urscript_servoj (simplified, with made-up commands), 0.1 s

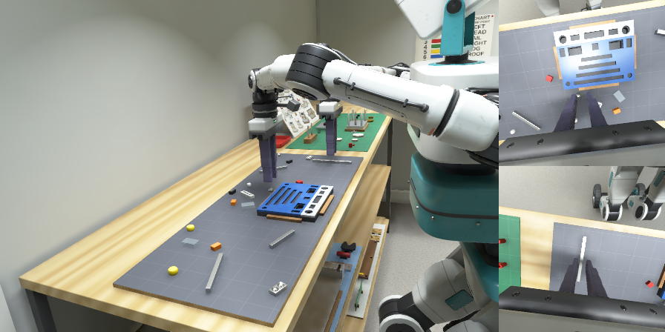R joints 86 80 -74 125 97 -101 54, 346 -351 53, 1 0 -100, 16 99 0, 19. L joints 111 -9 -110 59 -60 82 -127, 493 -77 62, -1 0 -100, 15 99 0, 25. Torso joints 227. Base. Camera 258 874 408, 28 -91 -31, -96 -27 -8
right: servoj([1.5094, 1.4041, -1.2862, 2.1742, 1.6848, -1.7554, 0.9436])
right: rq_move(216)
left: servoj([1.9315, -0.1515, -1.9268, 1.0227, -1.0435, 1.4372, -2.2228])
left: rq_move(206)
set_torso([0.227])
set_base([0.000, 0.000, 0.0000])

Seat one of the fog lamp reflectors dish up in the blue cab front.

right: servoj([1.4967, 1.4088, -1.2920, 2.1781, 1.6729, -1.7396, 0.9405])
left: servoj([1.9021, -0.1831, -1.9350, 0.9885, -1.0604, 1.4149, -2.2252])
set_base([0.000, 0.000, 0.0001])
